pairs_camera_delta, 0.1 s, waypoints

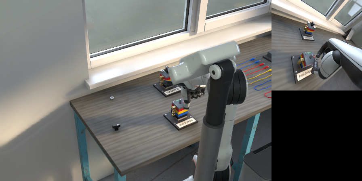R 250 64 1672, 3 79 62, 23 -61 76, 9, tips 26 44 154, 25 86 157, 9 63 98, -14 59 89, -30 58 79. Base. Camera 1128, 0 -81 -59

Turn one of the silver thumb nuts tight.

position x=+0 y=+0 z=+0 grip=-2 thumb thumb_x=-12 thumb_y=+2 thumb_z=+0 index index_x=+11 index_y=-2 index_z=+0 middle middle_x=+0 middle_y=+0 middle_z=+0 ring ring_x=+0 ring_y=+0 ring_z=+0 little little_x=+0 little_y=+0 little_z=-1 | base forward=+0 left=+1 turn_left=+0.0
